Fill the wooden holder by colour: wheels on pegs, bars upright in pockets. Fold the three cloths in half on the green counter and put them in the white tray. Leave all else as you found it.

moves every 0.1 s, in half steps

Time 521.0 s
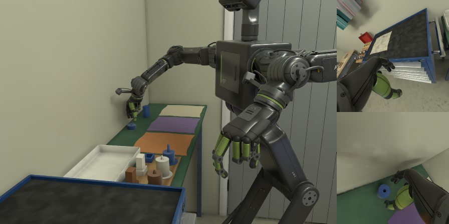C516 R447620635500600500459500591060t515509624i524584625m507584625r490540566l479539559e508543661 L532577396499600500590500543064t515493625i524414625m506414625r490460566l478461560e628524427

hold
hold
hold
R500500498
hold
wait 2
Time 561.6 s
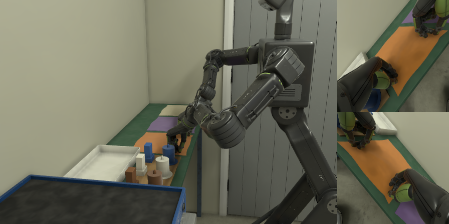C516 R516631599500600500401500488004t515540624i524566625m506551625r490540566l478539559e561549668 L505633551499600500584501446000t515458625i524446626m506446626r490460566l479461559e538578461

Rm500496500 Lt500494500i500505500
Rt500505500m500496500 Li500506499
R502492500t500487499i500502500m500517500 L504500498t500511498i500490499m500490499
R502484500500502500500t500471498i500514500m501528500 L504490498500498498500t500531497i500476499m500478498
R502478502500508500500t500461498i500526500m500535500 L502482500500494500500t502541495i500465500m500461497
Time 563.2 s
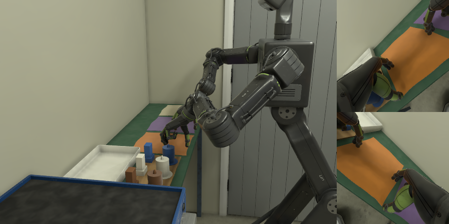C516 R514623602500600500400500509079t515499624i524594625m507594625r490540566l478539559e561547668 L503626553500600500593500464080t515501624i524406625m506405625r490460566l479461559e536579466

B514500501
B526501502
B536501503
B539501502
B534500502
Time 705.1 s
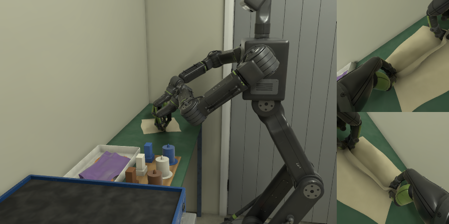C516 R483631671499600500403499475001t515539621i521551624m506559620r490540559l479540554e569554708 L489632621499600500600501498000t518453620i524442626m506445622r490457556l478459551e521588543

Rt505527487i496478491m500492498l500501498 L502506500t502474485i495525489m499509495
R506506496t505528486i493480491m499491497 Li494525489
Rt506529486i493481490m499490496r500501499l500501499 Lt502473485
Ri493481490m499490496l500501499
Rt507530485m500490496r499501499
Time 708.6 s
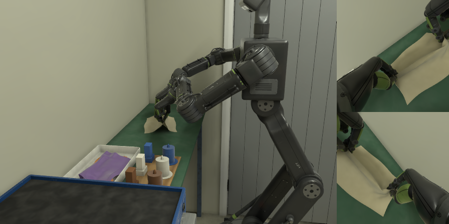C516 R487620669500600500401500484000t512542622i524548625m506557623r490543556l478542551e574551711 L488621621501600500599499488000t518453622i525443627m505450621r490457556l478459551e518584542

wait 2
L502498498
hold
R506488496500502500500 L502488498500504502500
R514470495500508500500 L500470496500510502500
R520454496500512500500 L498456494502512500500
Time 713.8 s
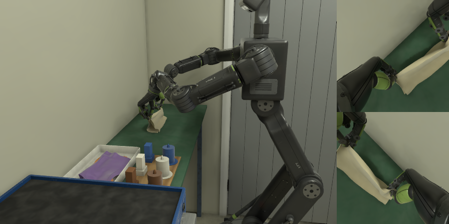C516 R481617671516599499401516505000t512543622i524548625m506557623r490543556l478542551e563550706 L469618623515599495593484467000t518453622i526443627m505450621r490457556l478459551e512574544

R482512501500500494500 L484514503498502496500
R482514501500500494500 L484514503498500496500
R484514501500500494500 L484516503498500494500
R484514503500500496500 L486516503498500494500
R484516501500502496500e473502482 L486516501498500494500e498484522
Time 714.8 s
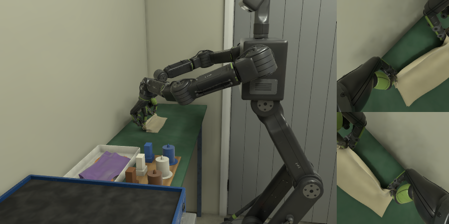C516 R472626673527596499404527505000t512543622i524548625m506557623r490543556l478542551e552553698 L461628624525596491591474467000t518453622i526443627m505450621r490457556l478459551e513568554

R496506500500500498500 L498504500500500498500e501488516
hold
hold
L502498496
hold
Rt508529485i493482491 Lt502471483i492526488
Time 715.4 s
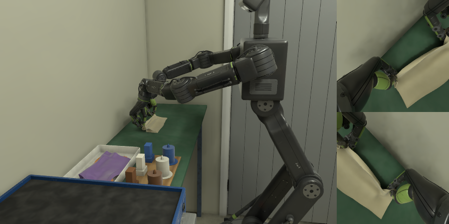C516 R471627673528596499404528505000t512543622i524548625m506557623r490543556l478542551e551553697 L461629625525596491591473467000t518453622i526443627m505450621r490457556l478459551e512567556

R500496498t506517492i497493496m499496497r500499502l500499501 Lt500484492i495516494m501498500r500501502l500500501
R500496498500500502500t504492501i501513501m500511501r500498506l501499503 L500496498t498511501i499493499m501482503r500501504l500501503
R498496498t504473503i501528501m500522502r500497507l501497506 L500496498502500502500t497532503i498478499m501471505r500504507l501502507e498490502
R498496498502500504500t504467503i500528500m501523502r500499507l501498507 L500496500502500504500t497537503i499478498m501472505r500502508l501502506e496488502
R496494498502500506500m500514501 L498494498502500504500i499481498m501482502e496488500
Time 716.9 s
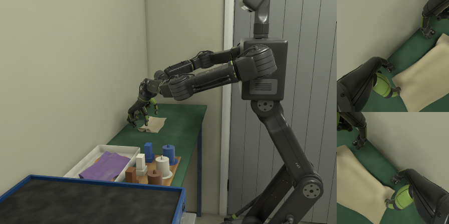C516 R467625673516599500401516505052t515513624i523580625m506581625r490540566l479539560e553554699 L457627626515599495593484466053t515487624i523419626m506419626r490460566l478461560e510564552

R498496500500500504500 L498496498502500504500
R498496498
R500496498500500502500 L500498498500500502500
hold
hold
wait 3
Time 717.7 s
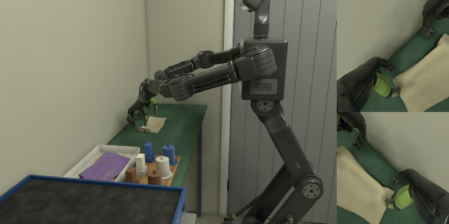C516 R466625674514599499401514505052t515513624i523580625m506581625r490540566l479539560e553554699 L456627626513599495593486466053t515487624i523419626m506419626r490460566l478461560e510564552

R498502498502500506500 L500502498504500506500
R494506500501500512500 L498506498505500510500
R494510500501500514500 L498510498505498512500
R496510500501500514500 L500508498505498512500
R500514498501500512500 L502510498505500512500
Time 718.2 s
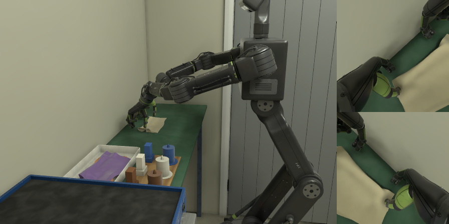C516 R465627674506600500400506505052t515513624i523580625m506581625r490540566l479539560e555556700 L455629626506600498594494466053t515487624i523419626m506419626r490460566l478461560e510567549

R502512498501498512500 L502510496503500510500
R502506498 L502506496502500506500
hold
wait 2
R502498496
hold
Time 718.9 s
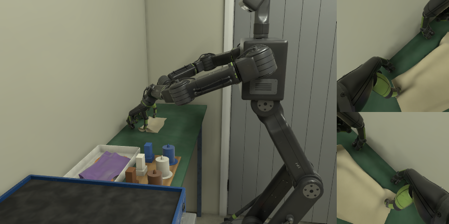C516 R464630674500600500400500504052t515513624i523580625m506581625r490540566l479539560e556557700 L455631626500600500594500466053t515487624i523419626m506419626r490460566l478461560e510568548

R502500496 L502500498
R502502498 L502502498
R502502498 L502504496
R502502498
R502502498 L502502496
hold
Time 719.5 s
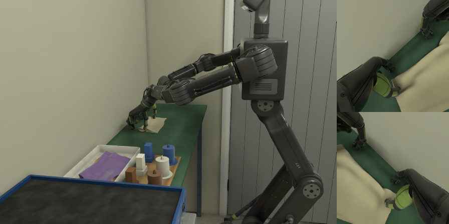C516 R464630674500600500400500504052t515513624i523580625m506581625r490540566l479539560e556558700 L455632626500600500594500466051t515485624i523419626m506419626r490460566l478461560e511568548

hold
Rt499505500i500495500m500496500 Lt500496501i500505500m500505500
R506502498 L506500496
R510502497t500505500m500496500 L510500495t500496500i500505500m500505500
R512502499t500505500i500496500m500496500 L510500495t500496500i500505500m500505500
R510502499t500504500i500496500m500496500 L508500495t500496500i500506500m500505500
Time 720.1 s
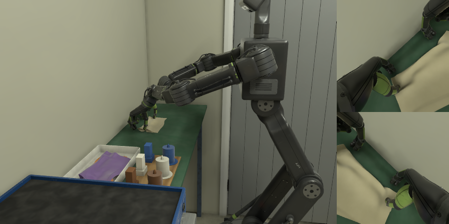C516 R466630674500600500400500504043t515517624i523575625m506576625r490540566l479539560e557558701 L456632626500600500594500466040t515480624i523425626m506425626r490460566l478461560e511569547

R510502499t500503500i500496500m500496500 L508500495t500497500i500506500m500505500
R510502499t500503500i500496500m500496500 L508500495t500496500i500506500m500506500
R510502497t500503500i500496500m500496500 L508500495t500496500i500506500m500505500
R510502497t500503500i500496500m500496500 L508500495i500506500m500506500
R510502499i500496500m500496500 L508500495t500496500i500506500m500506500
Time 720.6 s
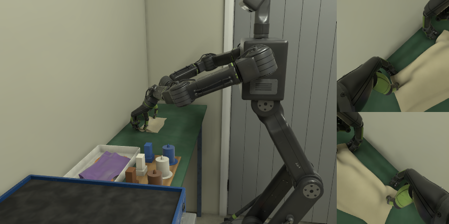C516 R467631674500600500400500504030t515523624i523569625m506569625r490540566l479539560e558558702 L458632625500600500594500466024t515473624i523435626m506434626r490460566l478461560e510569546

R510502499t500502501i500496500m500496500 L508500495t500496500i500506500m500506500
R510502499t500502501i500496500m500496500 L508502495i500506500m500506500
R512502497t500501501i500496500m500496500 L508502495t499497500i500507499m500506499
R512502497t500502500i500496500m500496500 L508502495t500497500i500507499m500506499
R510502499t500502500i500496500m500496500 L508502495t499497501i500507500m500506500
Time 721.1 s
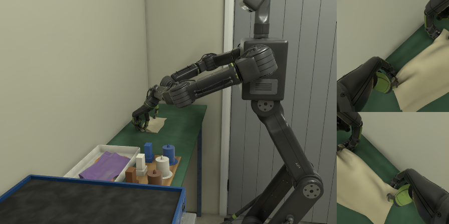C516 R469630674500600500400500504018t515530624i523563625m506563625r490540566l479539560e560558703 L460632625500600500594500466009t515467624i524443626m506442625r490460566l478461560e510570544

R510504499i500496500m500496500 L508502495t500497500i500506500
R510502497t499501501i500496500m500496500 L510504495t500496500i499508499m500506500
R510502497t499501501i500495500m500496500 L510504495t500494500i499503499m500507499
R510504499t500501501i500495500m500496500 L508504495500500500500m500507499
Rt500502501i500495500m500495500 Lt500493499m500503498
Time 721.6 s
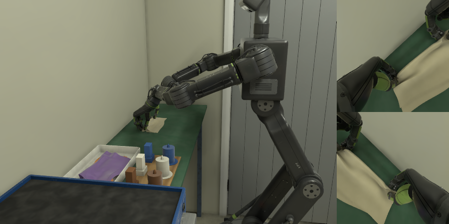C516 R470630674500600500400500504008t515535624i524557626m506558625r490540566l479539560e561558703 L461632624500600500594501466004t515464625i525444627m506446627r490460566l478461560e510570543

Rt500502501i500494500m500495500 L506504494t500490497i498511497m499508496r500500499l500500499
Rt499503501i500494500m500494500 Lt502475490i496519494m498516492r500500497l500500497
R506504498t499505500i500493499m500493499 L504504496t504464481i493525490m498522488l501500497
Rt499506500i500492498m500498499 Lt505462478i492523489m499521487r500500497
Rt499508499m500498498 Lt505462479r500500497l501499498
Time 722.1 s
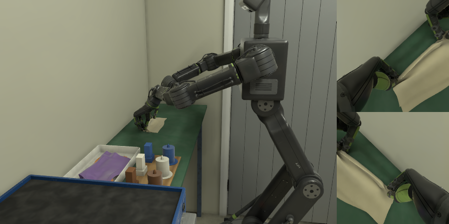C516 R470630674499600500400499504003t516536626i525552626m506557627r490540566l479539560e561558703 L461632624500600501594500466000t515460624i525450626m505452625r490460563l479461557e510570543

Rt500512496i497492497m500491496r500500499 Ll501499498
Rt502526489i494486494m499484493r500500497l500500498 Lm498517489r500500497l500500498
R504506498t505538479i492480490m498478488l501500497 Lr500500497l500500498
Rt506540477i492477489m498478487r500500497 Ll500500498
Rr500500497l501501497 Lr500499497l500499498
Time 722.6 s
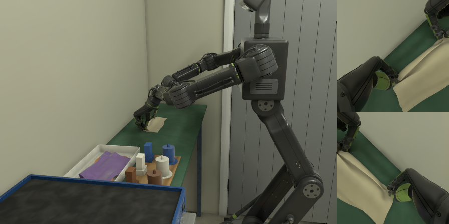C516 R470630674499600500400499504000t514539625i525551626m506554626r490540563l479539557e561558703 L461632624500600500594500466000t515460624i524450626m506452624r490460559l479460554e510570543

Rr500500497 Ll500499498
Rt507540478m498478488r500500497l500500498 Ll500499498
Rr500500497l500500498 Lr500499499
R506502498l500500498 L500498498l500499499
R506500496t507541478m497478487r500501497l500501498 L502496498r499499499
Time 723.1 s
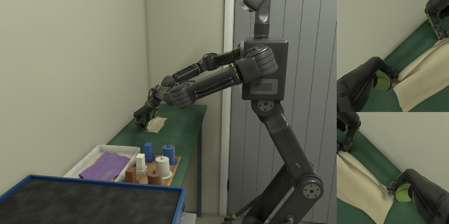C516 R471630674499600500400499504000t514538625i525549625m507553626r490540559l479540554e561558704 L462632624500600500594500466000t515460624i524450626m506453624r490459557l478459551e510570543

R504494496l500501498 L502490498r499499499
R504488496 L502486498
R504482496500502500500r500501499l500501499 L502480498t505470482r500499499
R504478496t507541477l500501499 L504476498i494518491
R504476496t506539478i494487493r499501499 L504476496
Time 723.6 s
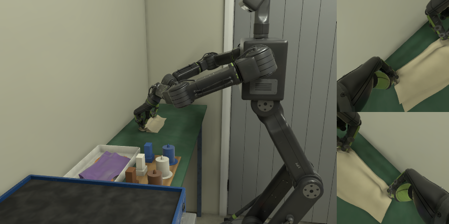C516 R471627673500600500400500505000t514540625i523543623m507553626r490541557l478541551e562556704 L462629624500600500594500466000t515452622i524452625m506455624r490457556l478458551e509569542

R506478496r499501499 L504478496
R504478496r499502499 L506476498m498515490
R504476496 L506476496
R504478496r500501500 L504480496t502486494i497507496m500505496r500500501
R504482496 L504484496t502487494r500500502l501501502
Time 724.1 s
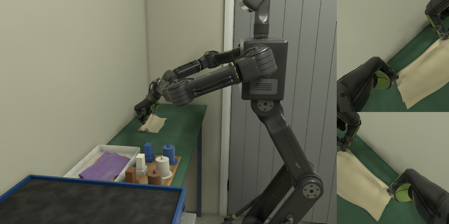C516 R472622673500600500400500505000t514540625i523543623m507553626r490543556l478542551e563554705 L463623624500600500594500466000t516452622i524452625m506454624r490457556l478458551e508567541

R504486496 L504486496m499505496r500501502
R504490496 L504490498t502479489i495514493m497510493r500500501l501500501
Ri494487493 L504492498t501481489i495513494m497509494r500499498l500499498
R502496498 Lt500489494i496507497m498505497
Lt497499498i497502500m497501499
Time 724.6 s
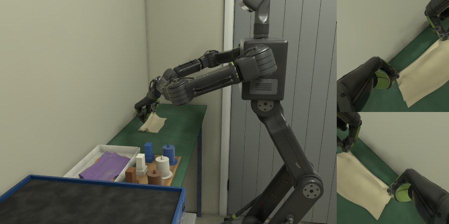C516 R472620673500600500400500505000t514540625i523543623m507553626r490543556l478542551e563554706 L463621624500600500594500466000t517451621i526450625m508453624r490457556l478458551e508566540

Lt496506501i499500501m497497502r500499498l500499498
Lt498506501i501500501r500499499l500500499
Rt504526487i499498499m498489493r500499502l500499501 L500500498t498513502i502492502m500488504r500501502l500501501
R500498498t501496499i503518503m500513499r500496504l501497503 Lt498529503i502475503m499471505r500501503l501501504
R498500498t501471501i502540503m500527500r500498508l501498507 L500500500t498540502i500465501m499460503r500501507l501503508
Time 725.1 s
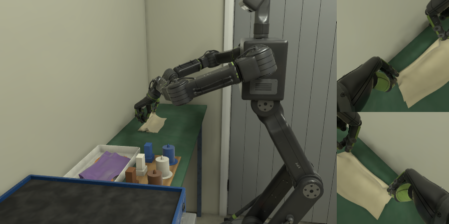C516 R472620673500600500400500505000t514542624i524546624m505555625r490542558l478540552e563554706 L463622624500600500594500466008t514464623i527441628m504442627r490457557l478458551e508566540

R498500498t502464502i500539502m501532500r500499505l501499505 L498500502t500533500i499470499m500473499r500502506l501502508
R498502498500498500500t501468500m500524500r500500503l500500503 L498500502t500519499i498482498m501482497r500501504
R496502498t500486498i498512498r500500502l500500502 L496502500i498492498r499500503l500501502
R496502498r500500502 L496502500t500502500m501496499r500500502l500500501
R496502498t499499500i500502499r500500502 L496502500500502500500i499499499r500500502
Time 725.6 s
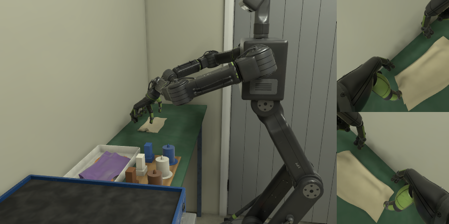C516 R471621673500600500400500504065t515507624i523587625m506587625r490540564l478539558e562554705 L462622625500600500594500466071t514496623i525411626m505410626r490459564l478461559e508567542

R496502498500498500500r500500502l501500501 L496502502t501499501
R496502496 L496502502r500501501
R496502498 L496500502i499501500m501501500r500501501
R498502498 L496500502500502500500
R498502498500498500500 L496502502r500500501
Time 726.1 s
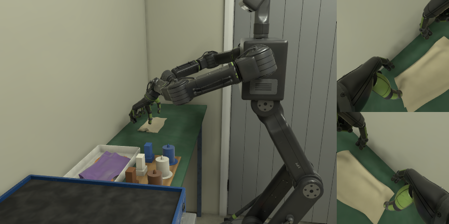C516 R470622673500600500400500503066t515506624i524587625m506588625r490540566l479539559e561555704 L460624626500600500594500465070t515496624i524411626m506411626r490460565l478461559e509567543

R496502498 L496502502
R496502498 L496502500
R496502496 L496500500
R496502496 L498500502500502500500
R498500494500498500500 L498500502
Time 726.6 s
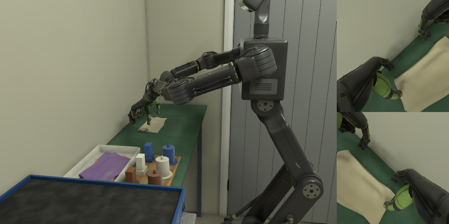C516 R468624673500600500400500502066t515506624i524587625m506588625r490540566l479539559e560555703 L458624626500600500593500464070t515496624i524411626m506411626r490459566l478461559e509567545

R498498494 L498500500
R500498496
hold
L502498498
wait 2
R502504498 L502506496
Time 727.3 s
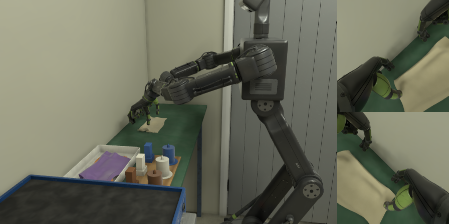C516 R468624672500600500400500501066t515506624i524587625m506588625r490540566l479539559e560556703 L458625627500600500593500464070t515496624i524411626m506411626r490459566l478461559e509567546

R504512498 L502514496
R504516496502500500500 L502518498
R504514498 L500516498500502502500
R504514498 L500516498
R504514496 L502516496
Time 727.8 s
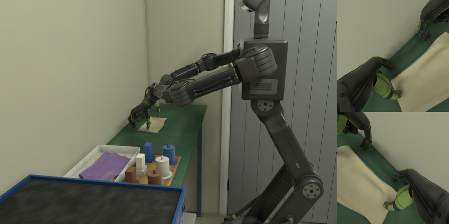C516 R468629673500600500400500502066t515506624i524587625m506588625r490540566l479539559e560558703 L458630627500600500593500463070t515496624i524411626m506411626r490459566l478461559e510569547

R504508496 L502510496
L502502498e500496504
Re496494500 Le500492504
hold
hold
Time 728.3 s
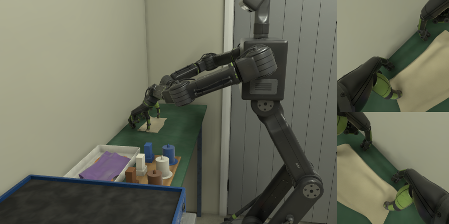C516 R469630673500600500400500501066t515506624i524587625m506588625r490540566l479539559e559557702 L458631627500600500593500463070t515496624i524411626m506411626r490459566l478461559e510569547

hold
R502500496 L502500496
L502502496
R502502498 L502502496
R502502498 L502502498
R502502498 L502502498
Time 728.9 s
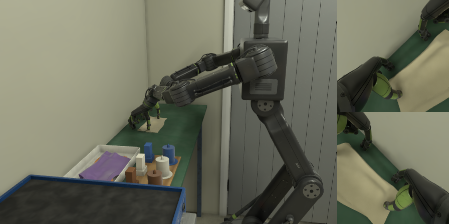C516 R469631673500600500400500501066t515506624i524587625m506588625r490540566l479539559e559558702 L458632627500600500593500463070t515496624i524411626m506411626r490459566l478461559e511569547

R500500498 L502502498
R500502498 Lt501499500
L502502496
Rt501501500 L506504496
R502502498 L510502495
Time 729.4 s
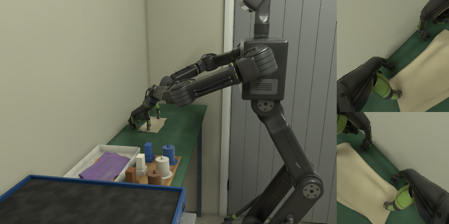C516 R469631672500600500400500501066t514506624i524587625m506587625r490540566l479539559e559558702 L458632627500600500593500463069t514495624i524411626m506411626r490459566l478461559e511569547

L512502495t502500500
L512504495
L512504495
Rt501502500 L512502495t502503501
L510502495t502504501
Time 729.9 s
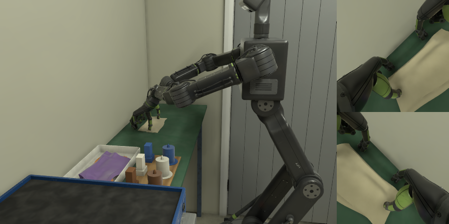C516 R469631672500600500400500501067t515505624i524587625m506587625r490540566l479539559e559558702 L461632626500600500593500463066t515493624i524411626m506411626r490459566l478461559e511570545

Lt502504500
Lt502504500
Lt501505500
Rt502502500 Lt501505500
R504502498t501506500i500494500m500495500 L504502496t500498500i500503500m500505500
R508502497 L508502495t499498500
R512502497t500506500i500494500 L511502493i500504500m500505500
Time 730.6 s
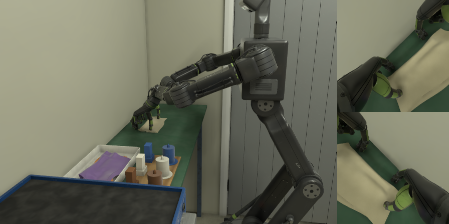C516 R469631672500600500400500501062t515507624i524583625m506585625r490540566l479539559e559558702 L461632626500600500593500463064t515493625i524413626m506415626r490459566l478461559e511570545

R512502497t500506500i500495500m500495500 L511502493t500498500i500504500m500505500
R510502497t501505500i500495500m500495500 L509504493t500498500i500504500m500506500
R510502499t501505500i500495500m500495500 L509504493t500498500i500504500m500506500
R510502499t501504500i500495500m500495500 L509504493t500497500i500505500m500506500
R510502499t501504500i500496500m500495500 L509504493t500497500m500506500
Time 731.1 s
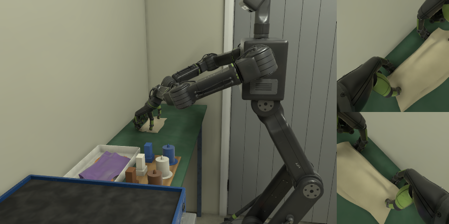C516 R471631672500600500400500501047t514515624i524576625m506578625r490540566l479539559e561558703 L463632625500600500593500463050t515486625i524419626m506423626r490459566l478461559e510571543

R510502499t501504500i500496500m500495500 L509504493t500497500i500505500m500506500
R508502499t501504500i500496500m500495500 L509504493t500496500i500505500m500506500
R508504499t501503501i500496500m500495500 L509504493t500496500i500506500m500506499
R510504499t501503501i500496500m500495500 L508504495t500496500i500506500m500507499
R510504497t501503501i500496500m500495500 L508504495t499496500i500506500m500506500
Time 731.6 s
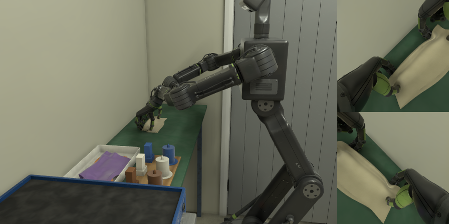C516 R473631672500600500400500501034t514521624i524570625m506570625r490540566l479539559e562558704 L465632625500600500593500463036t515480624i524427626m506431625r490459566l478461559e510571542

R510504497t501504500i500496500m500495500 L508504495t500496500i500506500m500505500
R510504499t501504500i500496500m500495500 L509504493t500496500i500507500m500505500
R512504499t501504500i500496500m500495500 L509506493t500496500i500507500m500506500
R510504499t501503500i500495500m500495500 L509506493t500496500i500507500m500506500
R510504499t501503500i500495500m500495500 L509504493t500496500i500507499m500506499
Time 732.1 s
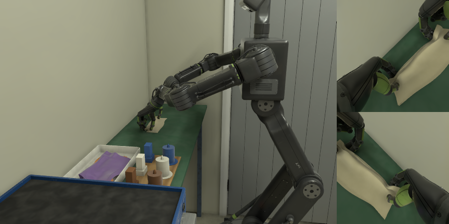C516 R474631672500600500400500501021t514527624i524564625m506563625r490540566l479539559e563558705 L467632624500600500593500463020t515473624i524437626m506440626r490459566l478461559e511572541

R510504499t501503501i500495500m500495500 L507504492t500496500i500507499m500506499
R512504499i500495500m500495500 L507506492t500497500i500507499m500506499
R512504499t501503501i500495500m500495500 L509506493t500496500m500505500
R512504499t501504500i500494499m500494499 L509506493t500496500i499506500m500505500
R510506499t501504500i499493499m500493499 L509504493t500497500i499506500m500505500
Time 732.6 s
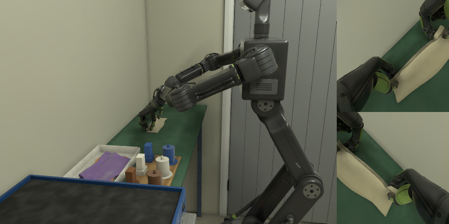C516 R476631672500600500400500501010t515533624i525559626m506558626r490540566l479539559e565558706 L468632624500600500593500463009t515468624i524443626m506446626r490459566l478461559e511572540

Rt500505500i499493499m500493499 L509506493t500496500i499507499m500506499
R508506499i499493500m500498499 L509506493t500495500i499503499m500507499
R508506499t501503499i499497499m500496498 Lt500494500m500502499
Rt502518494i497489496m499488494r500500498l500500499 Lt501490497i498509497m499507496
R508506497t504532486i495482492m498480490r500500497l500500498 Lt502476491i496517494m498515492r500500497l500500498
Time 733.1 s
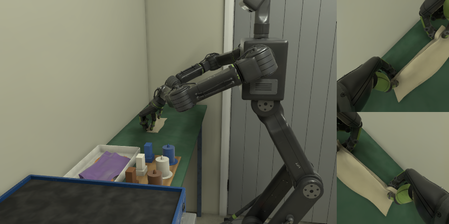C516 R476630672500600500400500501007t514534625i524556626m507556626r490540566l479539559e565558706 L469632623499600500593501463007t515467625i524443627m507447627r490459566l478461559e510572539

Rt506540479i494477489m498477487l500500497 L506506494t504464482i494524490m497521488l501500497
Rt506537481r500500497 Lt505461480i494525489m498522487r500500497
Rr500500497l501501497 Lr500500497l501499498
Ri494480490m498479488 Lm498521487r500500497l501500498
Rr500500497l501501498 Lt505460480i493525489m497522487l500500498
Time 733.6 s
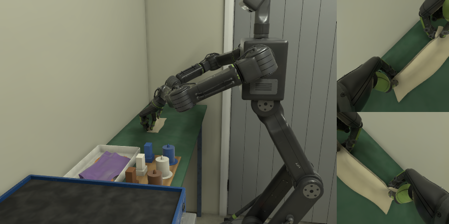C516 R476630672500600500400500501000t513538624i525553626m506554626r490540561l479540555e565558706 L469632623499600500593501463004t515466624i524446627m506449626r490460561l479460556e510572539

Rl500500498 Lr500500497l500500498
Rt506536480i493480490m497478487r500501497l500500498 Lt505460479i493525488l500500498
Rl500500498 Lt505459479m497522486r500499497l500499498
Rr500501498l500501498 Ll500499498
R506502498r500501498 L504504494
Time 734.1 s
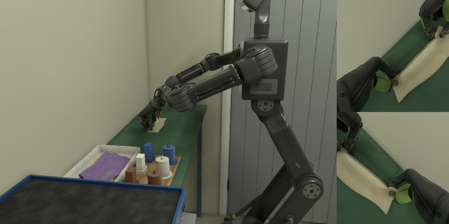C516 R476630672500600500400500502000t514538624i525553626m507554626r490541558l479540552e565558706 L469632623499600500593501463003t515466625i525448626m507449627r490459558l479459552e511572539

R506492498 L504494494r499499498l500499499
R506480498r500501499l500501499 L504482494l500499499
R504472500r499501499 L502472494
R502468500 L500468496r500498499
R502466500 L500468496
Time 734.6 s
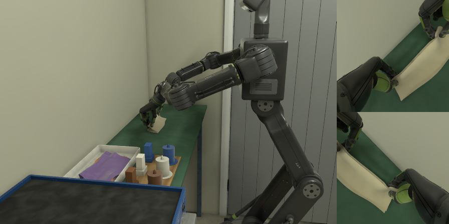C516 R477625672500600500400500501000t513539623i525553626m507554626r490542556l478542550e566556707 L469627623500600500593500463002t515466625i525449626m506449627r490457556l478458551e510570538

R502466500r500501500 L500468496r500499500
R502468500 L500468496
R500470500 L500472496
R500480502 L502482498
hold
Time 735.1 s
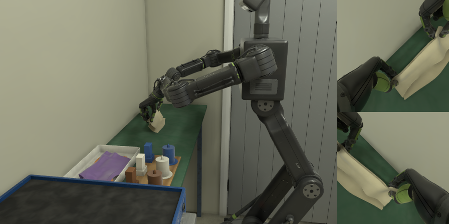C516 R477619672500600500400500501000t513539623i525553626m507554626r490543556l478542550e567553708 L469621623500600500593500463002t515466625i525449626m506449627r490457556l478458551e508568538

R502496500
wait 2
R502486498 L500488496
R500474496 L500476494
R499462490 L499462488500500500500
R497454482 L498454478e489474485
